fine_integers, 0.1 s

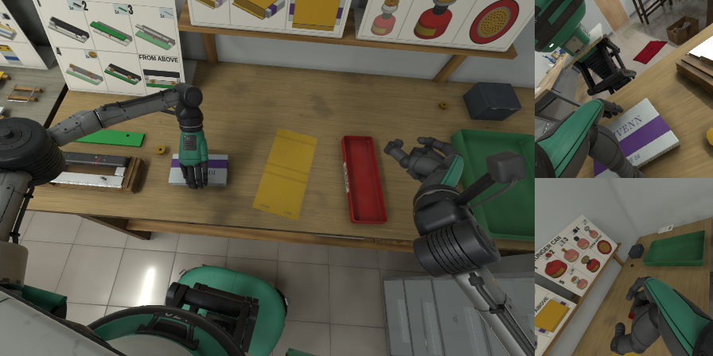R 498 -307 342, 76 53 -37, 48 -85 -22, 27, tips 16 18 107, 17 76 108, 6 43 75, -9 40 66, -22 39 59. L 472 159 35, 2 1 -100, 97 23 2, 96, tips 15 17 121, 21 -107 124, 4 -110 124, -12 -110 120, -28 -108 100. Base. Camera 202 -108 714, 39 6 -92, 24 -97 4
49753,-30673,34201,-22438,-4109,-14037,2724,1646,1767,10653,1654,7649,10782,607,4335,7460,-949,3998,6579,-2157,3919,5946,47151,15858,3485,19439,24591,350,9600,1464,1660,12076,2079,-10665,12384,407,-10954,12390,-1233,-11024,12004,-2824,-10775,9996,0,0,0

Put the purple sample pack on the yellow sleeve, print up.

49736,-30661,34178,-22430,-4109,-14034,2735,1656,1760,10646,1655,7665,10787,609,4337,7489,-951,4000,6563,-2077,3859,6022,47124,15939,2251,19430,24576,367,9600,1464,1260,12276,2079,-10165,12484,407,-10354,12490,-1233,-10424,12204,-2821,-10362,10264,4,-2,1
